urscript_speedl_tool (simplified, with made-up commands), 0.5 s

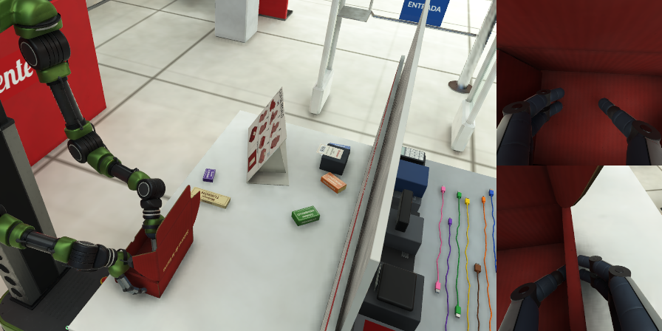R -288 1233 792, 60 75 -29, -39 -4 -92, 3, tips 0 -16 143, 12 4 145, -12 4 146. L -222 1222 960, 38 92 -8, -36 7 -93, 51, tips 0 37 146, 12 -30 146, -12 -32 147. Base. Camera 1261, 4 65 76, 100 -6 0

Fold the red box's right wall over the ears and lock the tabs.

right: speedl(in_tool([0.000, 0.000, -0.001, 0.00, 0.00, 0.01]), a=5)
right: rq_move(255)
right: set_thumb([0.000, 0.000, 0.000])
right: set_index([0.000, 0.000, 0.000])
right: set_middle([0.000, 0.000, 0.000])
left: speedl(in_tool([0.016, -0.101, -0.164, -0.29, 0.52, 0.15]), a=5)
left: rq_move(166)
left: set_thumb([0.000, -0.010, -0.003])
left: set_index([0.000, 0.000, 0.000])
left: set_middle([0.000, 0.003, -0.002])
set_base([0.000, 0.000, 0.000])
